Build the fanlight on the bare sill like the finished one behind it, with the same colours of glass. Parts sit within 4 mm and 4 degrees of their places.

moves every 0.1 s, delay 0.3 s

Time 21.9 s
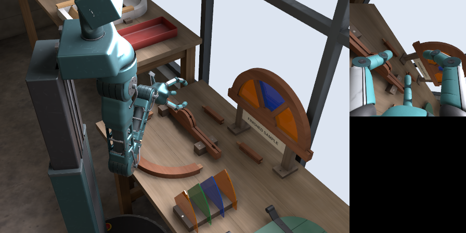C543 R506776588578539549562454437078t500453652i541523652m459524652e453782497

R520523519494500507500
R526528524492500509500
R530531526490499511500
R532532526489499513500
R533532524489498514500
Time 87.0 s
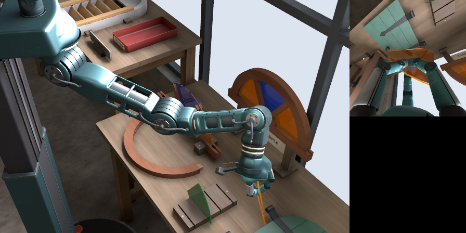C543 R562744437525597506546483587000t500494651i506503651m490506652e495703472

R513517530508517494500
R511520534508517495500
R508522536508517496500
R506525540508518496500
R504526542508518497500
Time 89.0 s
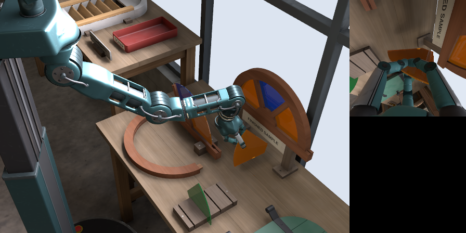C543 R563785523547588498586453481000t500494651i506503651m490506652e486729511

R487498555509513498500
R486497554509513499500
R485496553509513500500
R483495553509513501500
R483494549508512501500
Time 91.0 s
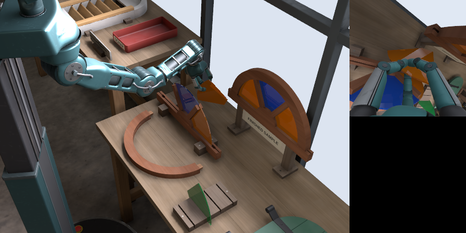C543 R531780607538593500547481414000t500494651i506503651m490506652e470728546

R457496535501512508500
R455497533500512508500
R453498530499513507500
R452500525498514507500
R457508513497514507500
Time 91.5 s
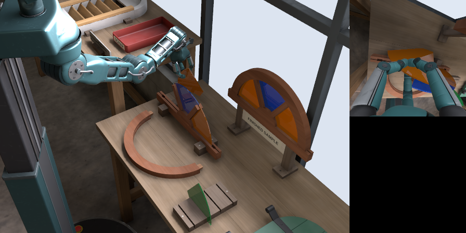C543 R512779625526597497530489405000t500494651i506503651m490506652e463723558

R467517500497513507500
R486522486498509505500
R504519479499505502500
R512514479
R511510485
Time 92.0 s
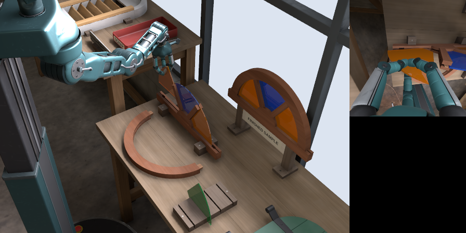C543 R488783634510599488507487401000t500494651i506503651m490506652e453721566

R506506490
R503504494499500500500
R502501497
hold
hold
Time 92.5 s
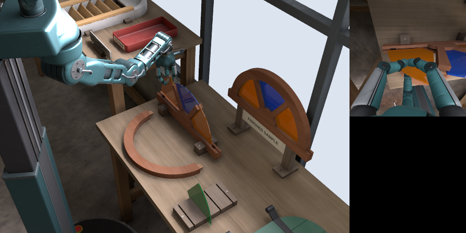C543 R492790626509599487504486401000t500494651i506503651m490506652e454728560

hold
hold
R500502500498500500500
R501504500496500500500
R501505500495500500500
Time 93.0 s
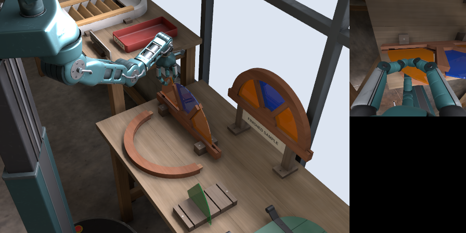C543 R493790625509599486504486401000t500494651i506503651m490506652e455728559

R501505499496499500500
R501503499
R501502499499500500500
hold
hold
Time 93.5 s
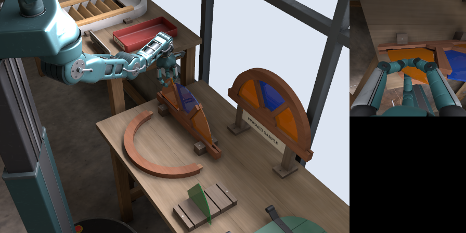C543 R493792625509598480505480402000t500494651i506503651m490506652e456723563

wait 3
R500500499
R501501498
R501502498
R501503499
R500502499
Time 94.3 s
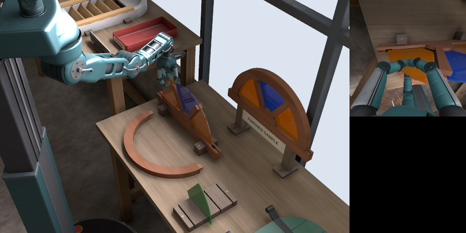C543 R494793625509598480505479402000t500494651i506503651m490506652e456722563

hold
hold
R501501498502501500500
R501502496503501500500
R501502494503501500500
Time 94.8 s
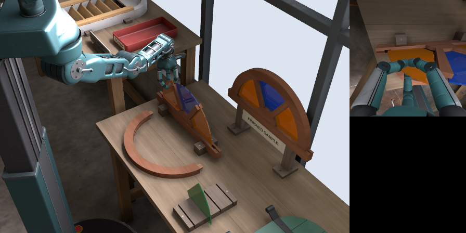C543 R494794624509598480505479402000t500494651i506503651m490506652e456722563

R501501495
R502501496501500501500
R502500498
R503500499499500502500
R503500500498500503500
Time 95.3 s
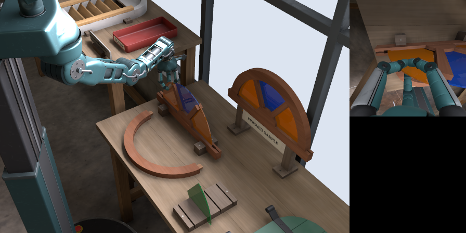C543 R494795623508598483503483402000t500494651i506503651m490506652e456727559

R503500500
R503500499499500501500
R500499499498500499500
R499498500498500497500
R498498500499500497500
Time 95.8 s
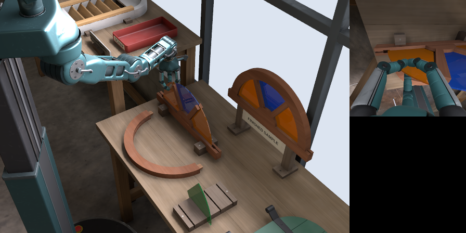C543 R495795623505598482504482402000t500494651i506503651m490506652e458723561

R499499498499500498500
R501499497500500499500
R502500495502500501500
R503501495
R502501496502500501500
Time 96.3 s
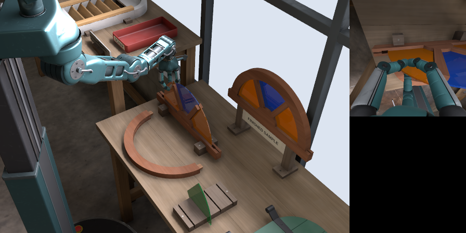C543 R495795622508598480504479402000t500494651i506503651m490506652e457724561

hold
hold
hold
hold
R501501500t500491499i507504500m497502499
